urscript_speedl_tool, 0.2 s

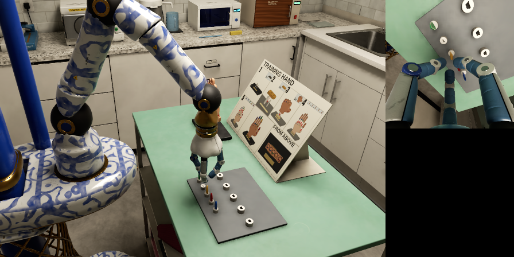R 43 628 778, 2 100 2, 75 0 -66, 14, tips 0 -15 147, 13 8 147, -13 7 147. Base. Camera 715, 0 52 86, 100 -1 0

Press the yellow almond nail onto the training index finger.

speedl(in_tool([-0.011, 0.008, 0.075, 0.00, 0.00, 0.00]), a=5)
rq_move(230)
set_thumb([0.000, 0.000, 0.000])
set_index([0.000, 0.000, 0.000])
set_middle([0.000, 0.000, 0.000])
set_base([0.000, 0.000, 0.00])
